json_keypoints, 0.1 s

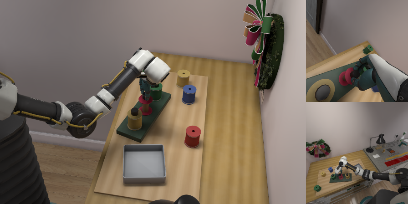R 584 -241 1004, 1 0 -100, 55 84 0, 22, tips 15 29 124, 24 65 125, 6 66 125, -10 43 56, -22 42 51. Base. Camera -198 -976 1945, 55 49 -67, 69 -73 3
{"arm": {"points": [583.8, -241.0, 1124.2, 573.0, -258.8, 1004.2, 595.9, -223.7, 1004.3], "thumb": [15.1, 28.7, 124.1], "index": [23.6, 65.1, 125.1], "middle": [5.7, 65.9, 125.1], "ring": [-10.2, 42.9, 56.0], "little": [-21.9, 41.5, 50.6]}, "base": [0.0, 0.0, 0.000]}

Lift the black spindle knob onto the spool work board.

{"arm": {"points": [585.0, -241.2, 1130.3, 577.9, -252.2, 1010.3, 593.4, -230.5, 1010.4], "thumb": [16.1, 44.7, 119.1], "index": [22.6, 57.1, 123.0], "middle": [5.5, 58.4, 122.6], "ring": [-10.5, 42.2, 55.6], "little": [-21.2, 41.1, 51.2]}, "base": [0.1, 0.0, 0.000]}
